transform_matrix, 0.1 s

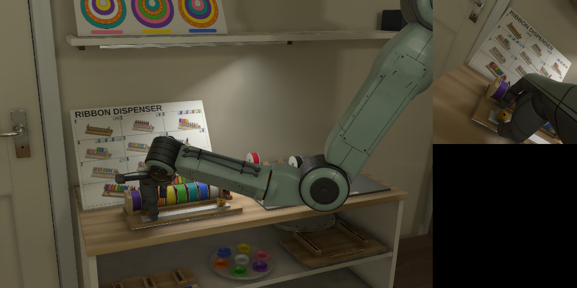R 630 295 45, 19 -9 -98, 89 -41 21, 15, tips 13 32 148, 28 80 150, 8 53 84, -13 50 76. Base. Camera -320 851 542, 74 -61 -28, -64 -77 0
matrix: 0.422 0.887 0.186 0.630 0.907 -0.413 -0.086 0.295 0.001 0.205 -0.979 0.045; gripper: 0.015; thumb: 0.013 0.032 0.148; index: 0.028 0.080 0.150; middle: 0.008 0.053 0.084; ring: -0.013 0.050 0.076
base: 0.000 0.000 0.000

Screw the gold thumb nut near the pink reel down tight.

matrix: 0.422 0.887 0.186 0.630 0.907 -0.413 -0.086 0.295 0.000 0.205 -0.979 0.045; gripper: 0.003; thumb: 0.001 0.041 0.148; index: 0.039 0.071 0.150
base: 0.000 0.000 -0.001
